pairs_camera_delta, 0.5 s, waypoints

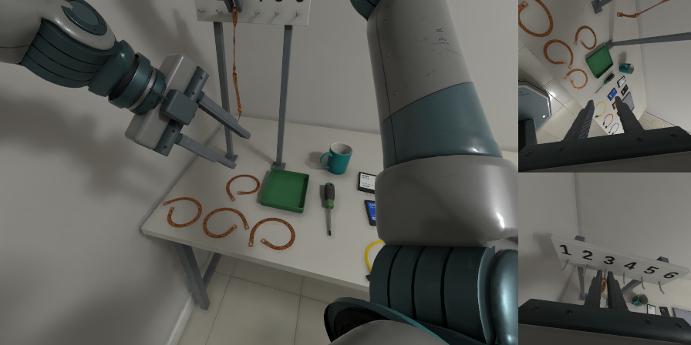R -59 -407 563, 20 7 98, 98 8 -21, 12. L -44 -45 426, 58 34 74, 43 -90 8, 50. Camera 571, 0 -76 -65

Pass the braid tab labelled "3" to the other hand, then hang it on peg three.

R: position x=+3 y=-1 z=+11 rotation rx=+2.2 ry=+0.3 rz=-0.4 grip=-12 | L: position x=+0 y=+0 z=+0
